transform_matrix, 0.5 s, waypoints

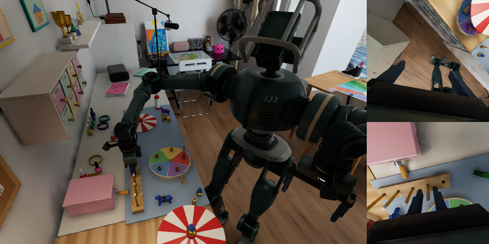R 537 -274 83, -1 -1 -100, -50 -87 1, 26. L 344 303 268, 0 0 -100, 0 -100 0, 110. Base. Camera 795 296 744, -57 -58 -58, -71 70 -1
right matrix: 0.866 -0.500 -0.010 0.537 -0.500 -0.866 -0.006 -0.274 -0.005 0.010 -1.000 0.083; gripper: 0.026
left matrix: 1.000 0.000 0.000 0.344 0.000 -1.000 0.000 0.303 0.000 0.000 -1.000 0.268; gripper: 0.110
base: 0.000 0.000 0.000

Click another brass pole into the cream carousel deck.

right matrix: 0.867 -0.499 -0.011 0.536 -0.499 -0.867 -0.002 -0.274 -0.009 0.007 -1.000 0.080; gripper: 0.000
